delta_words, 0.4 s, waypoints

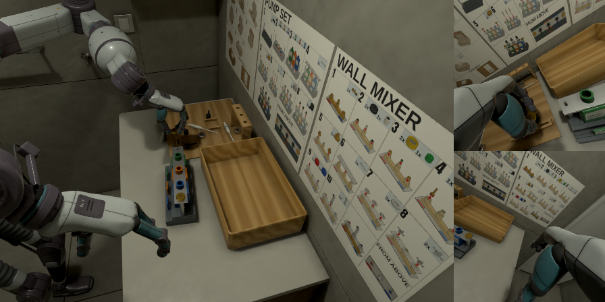R -184 502 264, 0 100 0, 99 0 12, 119, tips 21 -14 152, 30 130 154, 6 130 154. L -185 684 838, 0 100 0, -92 0 -39, 17, tips 21 -38 154, 35 -76 155, 9 -75 154. Camera 1711, 2 69 72, 100 -2 0

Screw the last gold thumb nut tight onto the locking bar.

R up 1 tipaway 0t500500500i500500500m500500500 L right 21 up 29 near 83 cw 13 close 15t502486497i498508498m500505498
